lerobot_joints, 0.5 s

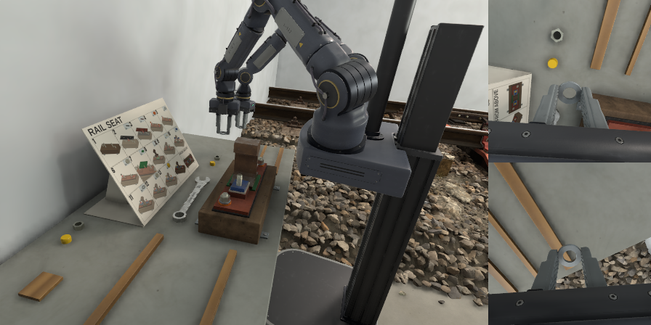R joints 13 54 8 92 -43 40 -50, 510 -238 118, 1 0 -100, 97 -24 0, 29. L joints -35 63 -16 85 -5 41 -44, 491 -15 156, 0 0 -100, -96 -27 0, 29. Torso joints 582. Base. Camera 24 951 514, 32 -85 -42, -92 -39 8
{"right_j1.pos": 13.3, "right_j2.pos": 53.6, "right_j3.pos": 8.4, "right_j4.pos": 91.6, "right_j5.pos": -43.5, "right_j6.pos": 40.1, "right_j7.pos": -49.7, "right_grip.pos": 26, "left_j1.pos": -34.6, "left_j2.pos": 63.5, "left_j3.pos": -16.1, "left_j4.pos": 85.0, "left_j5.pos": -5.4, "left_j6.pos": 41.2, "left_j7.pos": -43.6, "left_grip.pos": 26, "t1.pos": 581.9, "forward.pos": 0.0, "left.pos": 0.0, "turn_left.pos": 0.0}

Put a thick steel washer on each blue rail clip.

{"right_j1.pos": 13.1, "right_j2.pos": 53.5, "right_j3.pos": 7.9, "right_j4.pos": 92.8, "right_j5.pos": -43.8, "right_j6.pos": 39.2, "right_j7.pos": -49.0, "right_grip.pos": 0, "left_j1.pos": -34.6, "left_j2.pos": 63.5, "left_j3.pos": -16.0, "left_j4.pos": 85.1, "left_j5.pos": -5.4, "left_j6.pos": 41.1, "left_j7.pos": -43.5, "left_grip.pos": 0, "t1.pos": 581.8, "forward.pos": 0.0, "left.pos": 0.1, "turn_left.pos": 0.0}
